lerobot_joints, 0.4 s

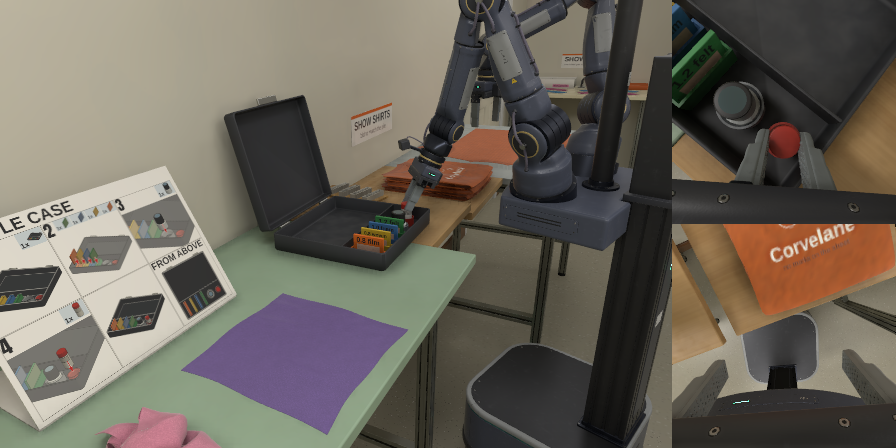R joints -44 19 -10 110 -15 64 42, 349 -49 223, 0 0 -100, 0 -100 0, 110. L joints -6 20 -30 141 -114 22 140, 326 362 62, 27 34 -90, 79 -62 1, 27. Torso joints 569. Base. Camera -459 1364 514, 68 -63 -37, -69 -72 -4
{"right_j1.pos": -43.7, "right_j2.pos": 19.4, "right_j3.pos": -9.7, "right_j4.pos": 109.7, "right_j5.pos": -14.9, "right_j6.pos": 63.5, "right_j7.pos": 42.4, "right_grip.pos": 100, "left_j1.pos": -5.9, "left_j2.pos": 19.9, "left_j3.pos": -29.9, "left_j4.pos": 140.6, "left_j5.pos": -114.5, "left_j6.pos": 22.2, "left_j7.pos": 139.6, "left_grip.pos": 25, "t1.pos": 568.7, "forward.pos": 0.0, "left.pos": 0.0, "turn_left.pos": 0.0}

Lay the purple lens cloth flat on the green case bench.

{"right_j1.pos": -43.7, "right_j2.pos": 19.4, "right_j3.pos": -9.7, "right_j4.pos": 109.7, "right_j5.pos": -14.8, "right_j6.pos": 63.6, "right_j7.pos": 42.3, "right_grip.pos": 100, "left_j1.pos": -5.4, "left_j2.pos": 20.1, "left_j3.pos": -29.6, "left_j4.pos": 140.6, "left_j5.pos": -115.5, "left_j6.pos": 22.3, "left_j7.pos": 140.6, "left_grip.pos": 35, "t1.pos": 568.7, "forward.pos": 0.2, "left.pos": 0.0, "turn_left.pos": 0.0}
